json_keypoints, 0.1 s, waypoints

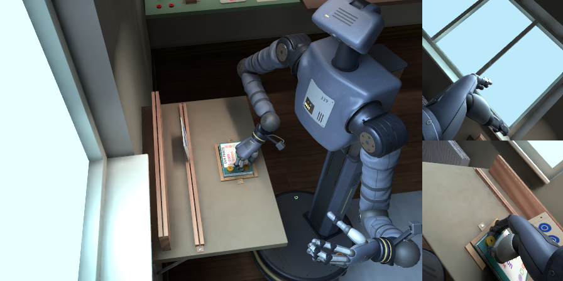R 304 -134 44, 0 0 -100, 100 5 0, 17, tips 10 32 123, 24 63 124, 6 64 124, -10 42 56, -22 41 51. L 391 380 444, 48 -87 13, -83 -50 -26, 96, tips 15 12 123, 21 -106 124, 4 -106 125, -13 -107 122, -28 -104 102. Camera 826 687 1313, -27 -60 -75, -90 43 -2
{"right": {"points": [304.2, -133.8, 163.9, 285.7, -135.0, 43.9, 322.7, -133.0, 43.9], "thumb": [9.8, 31.6, 123.1], "index": [23.8, 63.1, 124.2], "middle": [6.4, 64.1, 124.1], "ring": [-9.6, 41.5, 56.4], "little": [-21.8, 40.9, 51.0]}, "left": {"points": [333.6, 484.2, 428.5, 343.4, 351.2, 428.6, 439.4, 409.0, 458.8], "thumb": [15.0, 12.0, 123.1], "index": [21.1, -105.6, 124.2], "middle": [3.9, -106.2, 125.3], "ring": [-12.6, -106.9, 121.5], "little": [-28.2, -104.4, 102.2]}}

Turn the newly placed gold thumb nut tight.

{"right": {"points": [306.8, -134.3, 165.2, 295.2, -134.7, 45.2, 318.2, -133.5, 45.2], "thumb": [12.9, 37.6, 122.1], "index": [22.8, 61.1, 123.2], "middle": [6.4, 61.1, 123.1], "ring": [-9.8, 41.6, 57.3], "little": [-21.1, 40.2, 51.5]}, "left": {"points": [333.3, 485.0, 428.7, 343.6, 352.1, 428.9, 439.4, 410.3, 459.0]}}
